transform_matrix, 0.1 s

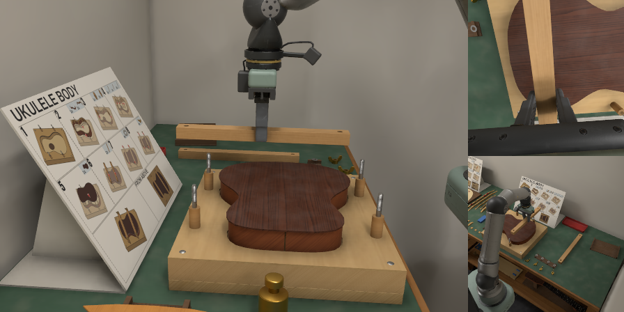R 560 133 168, 0 -1 -100, 1 100 -1, 27. Base. Camera 545 995 398, 7 -95 -31, -100 -8 1
matrix: -1.000 0.007 -0.004 0.560 0.007 1.000 -0.008 0.133 0.004 -0.009 -1.000 0.168; gripper: 0.027
base: 0.000 0.000 0.000

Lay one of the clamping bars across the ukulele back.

matrix: -1.000 0.006 -0.004 0.545 0.006 1.000 -0.005 0.196 0.004 -0.005 -1.000 0.176; gripper: 0.000
